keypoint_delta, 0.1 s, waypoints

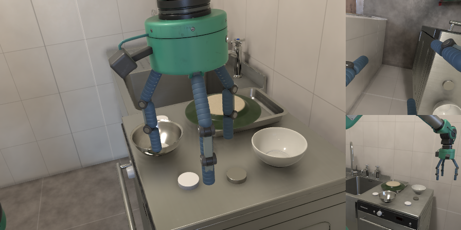R 10 279 371, 2 100 -7, -93 4 36, 117. Camera 1519, -5 49 87, 100 9 0

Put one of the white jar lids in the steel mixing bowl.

R483538557501490538549505458
